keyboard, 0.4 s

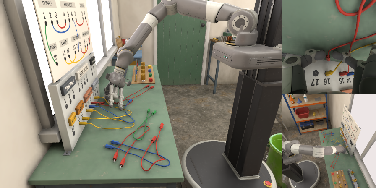R -209 471 949, -41 86 -30, 48 -7 -87, 15, tips 0 -21 157, 30 122 160, 0 18 159, -30 123 159. Camera 479, -2 41 91, 100 4 0

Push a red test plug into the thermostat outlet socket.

> f1 x6 thumb 0 5 -1 middle 0 -5 0
